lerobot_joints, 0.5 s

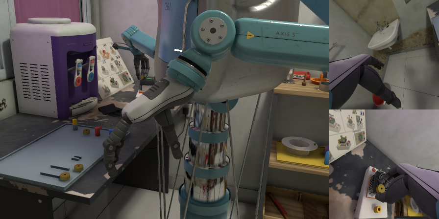R joints -11 2 76 108 -19 -92 65, -20 -617 842, -1 0 -100, -79 -61 0, 26, tips 14 24 125, 24 66 125, 6 64 125. L joints -21 56 3 134 29 -64 38, 350 340 921, 0 0 -100, -100 0 0, 96, tips 15 12 123, 21 -106 124, 4 -106 125. Torso joints 380. Base. Camera 533 788 1163, -41 -86 -31, -90 43 2
{"right_j1.pos": -10.9, "right_j2.pos": 1.9, "right_j3.pos": 76.4, "right_j4.pos": 108.1, "right_j5.pos": -19.0, "right_j6.pos": -91.7, "right_j7.pos": 65.1, "right_grip.pos": 27, "right_thumb_x.pos": 14.3, "right_thumb_y.pos": 24.3, "right_thumb_z.pos": 124.9, "right_index_x.pos": 23.9, "right_index_y.pos": 66.5, "right_index_z.pos": 125.4, "right_middle_x.pos": 6.3, "right_middle_y.pos": 63.7, "right_middle_z.pos": 125.3, "left_j1.pos": -21.0, "left_j2.pos": 55.6, "left_j3.pos": 3.0, "left_j4.pos": 133.7, "left_j5.pos": 28.6, "left_j6.pos": -63.7, "left_j7.pos": 37.7, "left_grip.pos": 100, "left_thumb_x.pos": 15.2, "left_thumb_y.pos": 12.0, "left_thumb_z.pos": 123.1, "left_index_x.pos": 21.2, "left_index_y.pos": -105.6, "left_index_z.pos": 124.2, "left_middle_x.pos": 4.1, "left_middle_y.pos": -106.2, "left_middle_z.pos": 125.3, "t1.pos": 380.1, "forward.pos": 0.0, "left.pos": 0.0, "turn_left.pos": 0.0}

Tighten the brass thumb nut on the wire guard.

{"right_j1.pos": -44.1, "right_j2.pos": 0.1, "right_j3.pos": 66.9, "right_j4.pos": 110.2, "right_j5.pos": 26.5, "right_j6.pos": -54.0, "right_j7.pos": 29.3, "right_grip.pos": 28, "right_thumb_x.pos": 15.2, "right_thumb_y.pos": 25.5, "right_thumb_z.pos": 124.1, "right_index_x.pos": 23.9, "right_index_y.pos": 66.5, "right_index_z.pos": 125.3, "right_middle_x.pos": 6.3, "right_middle_y.pos": 67.3, "right_middle_z.pos": 125.4, "left_j1.pos": -20.9, "left_j2.pos": 55.6, "left_j3.pos": 3.0, "left_j4.pos": 133.8, "left_j5.pos": 28.7, "left_j6.pos": -63.8, "left_j7.pos": 37.8, "left_grip.pos": 100, "left_thumb_x.pos": 15.2, "left_thumb_y.pos": 11.9, "left_thumb_z.pos": 123.1, "left_index_x.pos": 21.2, "left_index_y.pos": -105.6, "left_index_z.pos": 124.3, "left_middle_x.pos": 4.1, "left_middle_y.pos": -106.2, "left_middle_z.pos": 125.3, "t1.pos": 379.4, "forward.pos": -0.1, "left.pos": 0.2, "turn_left.pos": 0.0}
